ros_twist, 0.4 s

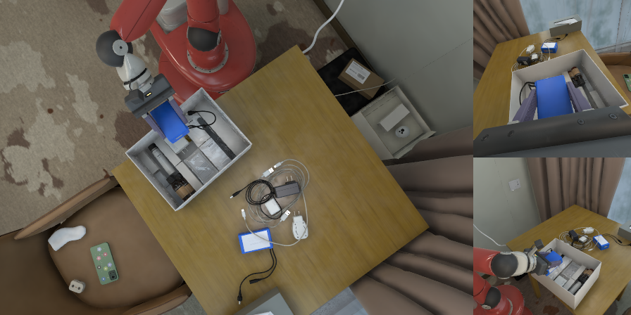R 343 -257 191, 82 0 -57, 0 -100 0, 56. Camera 549 -211 1050, -6 5 -100, 57 82 1

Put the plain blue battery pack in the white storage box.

twist: {linear: {x: 0.151, y: 0.051, z: -0.135}, angular: {x: 0.00, y: 0.13, z: -0.11}}
gripper: {position: 0.046}
